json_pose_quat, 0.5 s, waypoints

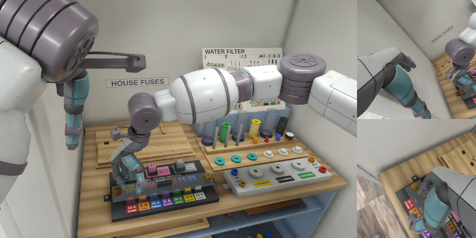R 635 234 85, -51 -5 -86, 79 36 -49, 38, tips 22 17 145, 22 96 146, 9 54 93. L 574 360 410, 25 9 -96, -97 9 -24, 119, tips 22 14 152, 30 -130 154, 6 -130 154. Base. Camera 132 363 650, 75 -41 -52, -43 -90 7
{"right": {"position": [0.635, 0.234, 0.085], "rotation": [0.205, -0.539, -0.800, 0.169], "gripper": 0.038, "thumb": [0.022, 0.017, 0.145], "index": [0.022, 0.096, 0.146], "middle": [0.009, 0.054, 0.093]}, "left": {"position": [0.574, 0.360, 0.410], "rotation": [0.123, -0.672, 0.729, -0.052], "gripper": 0.119, "thumb": [0.022, 0.014, 0.152], "index": [0.030, -0.130, 0.154], "middle": [0.006, -0.130, 0.154]}, "base": [0.000, 0.000, 0.000]}

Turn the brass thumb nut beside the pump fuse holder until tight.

{"right": {"position": [0.611, 0.271, 0.086], "rotation": [0.205, -0.537, -0.800, 0.170], "index": [0.022, 0.098, 0.146]}, "left": {"position": [0.575, 0.359, 0.410]}}
